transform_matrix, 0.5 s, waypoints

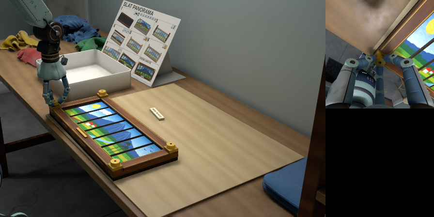R 281 86 868, 0 1 -100, 15 -99 -1, 21, tips 0 -18 147, 16 9 146, -16 9 146. Base. Camera -250 -1373 1561, 51 75 -43, 83 -55 2
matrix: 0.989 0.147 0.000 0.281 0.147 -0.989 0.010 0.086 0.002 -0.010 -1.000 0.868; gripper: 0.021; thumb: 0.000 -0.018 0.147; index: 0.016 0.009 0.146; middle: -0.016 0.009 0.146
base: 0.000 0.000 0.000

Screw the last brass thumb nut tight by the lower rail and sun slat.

matrix: 0.580 -0.815 0.001 0.282 -0.815 -0.580 0.002 0.085 -0.001 -0.003 -1.000 0.868; gripper: 0.006; thumb: 0.000 -0.011 0.144; index: 0.009 0.006 0.143; middle: -0.009 0.004 0.142
